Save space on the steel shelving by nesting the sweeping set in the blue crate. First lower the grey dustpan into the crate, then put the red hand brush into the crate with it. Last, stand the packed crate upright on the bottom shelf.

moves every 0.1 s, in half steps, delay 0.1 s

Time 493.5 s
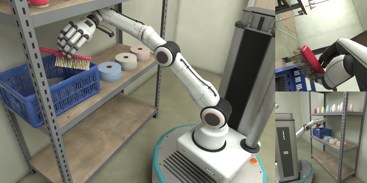C534 R417608485435566462508457410030t522541676i530592678m506592678r482587673l461590655e532611485

R441530546521522511500
R457554532532510507500
R471576521534502499500
R487584509530496493500
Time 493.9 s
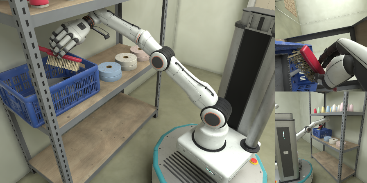C534 R406618494430569482498473404030t522541676i530592678m506592678r482587673l461590655e528616486

R497590501524492488500t500529491
R504588497519490485500
R506586496515494483500
R505580494511496483500
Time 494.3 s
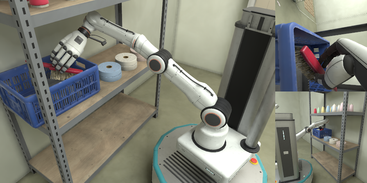C534 R405642495439579491503491400030t521541676i530591678m506592678r482587673l461590655e526618483

R506564496506498488500
R504554500503500490500
R504532497
R504524497
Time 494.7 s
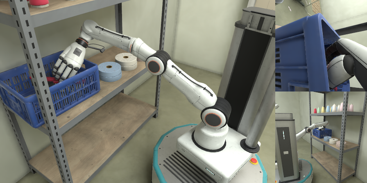C534 R406654495445583493503494400030t521540676i530591678m506592678r482587673l461590655e525618482

R503508499t503530491i499481494
hold
hold
hold
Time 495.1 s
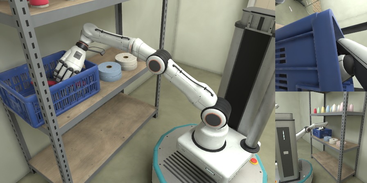C534 R407656495445583493503494400030t521540676i530591678m506592678r482587673l461590655e525617482

R503500499t502523493i499486496m500492497
Rt501508498i500495499m500497499
Rt500499500i500501500m500501500r500501500l500501500
R500496500t500499500i500501500m500501500r500502500l500502500
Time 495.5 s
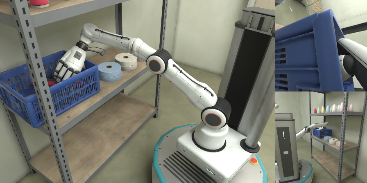C534 R407656495445583493503494400032t521540676i530592678m506593678r482587673l461590655e526616482

Rt500499500i500502500m500502500r500503500l500503500
Rt500498500i500502500m500502500r500503500l500503500
Rt500494500i500505500m500505500r500507500l500507500
Rt500489500i500511500m500510500r500513500l500514500
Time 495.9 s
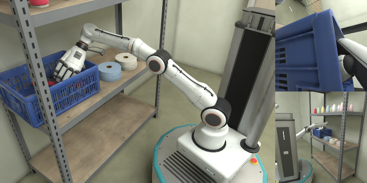C534 R406656495445583493503494400037t521537676i530595678m506596678r482591673l461594655e525617482

Rt500486500i500515500m500515500r500518500l500517500
Rt500484500i500517500m500517500r500519500l500519500
Rt501488500i500512500r500515500l500511500
Rl500508499
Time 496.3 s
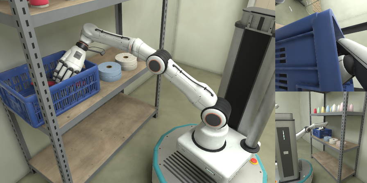C534 R406656495445583493503494400072t521520676i530613678m506614678r482612673l461616656e525617482

hold
Rt500499500
hold
hold
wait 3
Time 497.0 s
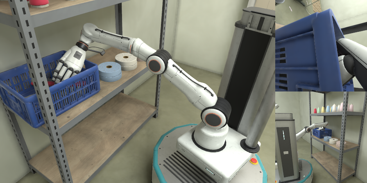C534 R406656495445583493503494400080t521516676i530617678m506617678r482618673l461621655e525617482

hold
R503494499501500503500
R503474499501500507500
R504450500499502511500
R505440496498508513500
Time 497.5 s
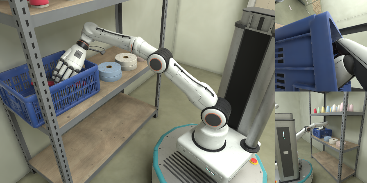C534 R406651495441581494503494400080t521516676i530617678m506617678r482618673l461621655e528613481

R502442487496514512500
R499452475496522507500
R501466467496530503500
R503470463495532502500
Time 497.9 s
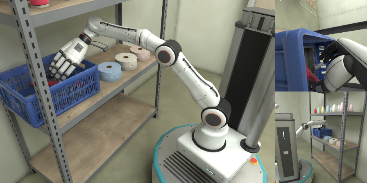C534 R406641491437578501487491401080t521516676i530617678m506617678r482618673l461621655e537599474

R504468466494534504500
R506468467495534504500
R506468467496532507500
R507468468497532510500
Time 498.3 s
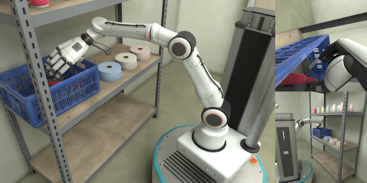C534 R406634484437576514463486408080t521516676i530617678m506617678r482618673l461621655e550587464

R510472471497532510500
R513470471497532510500
R514470473496530512500
R514470473497530514500
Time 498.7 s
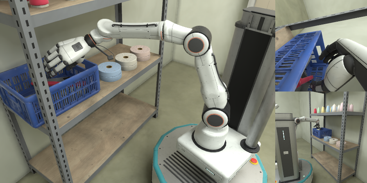C534 R408628479436572528443481420080t521516676i530617678m506617678r482618673l461621655e563580455

R515472476497530514500
R516474477495528513500
R518474478495528515500
R518476478495528515500
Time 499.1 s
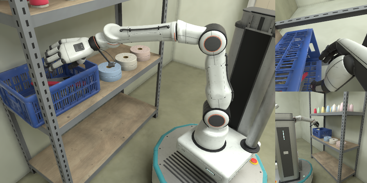C534 R411623475437567539429471435080t521516676i530617678m506617678r482618673l461621655e574576449

R520478479494528517500
R520480479494526517500
R519482480494526517500
R521482481492526516500
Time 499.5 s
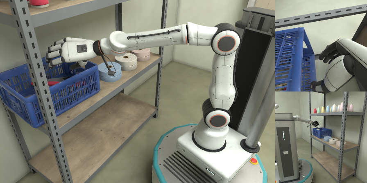C534 R415618471438561549422459453080t521516676i530617678m506617678r482618673l461621655e583575446

R520488483491526513500
R519492485490526515500
R519496485489526517500
R519498485486526518500
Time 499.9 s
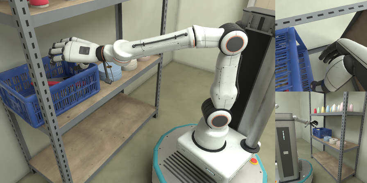C534 R420616468441558556420446473080t521516676i530617678m506617678r482618673l461621655e587574445

R518504487483526516500
R515510488480524517500
R513514488480524517500
R506518492477522518500
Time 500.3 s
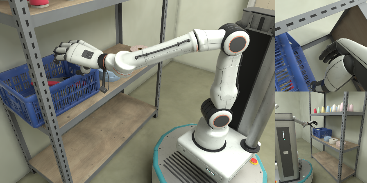C534 R424618466444559559426433496080t521516676i530617678m506617678r482618673l461621655e586574444

R504522493477520518500
R501524494477518518500
R498524495477518518500
R498524495480516517500
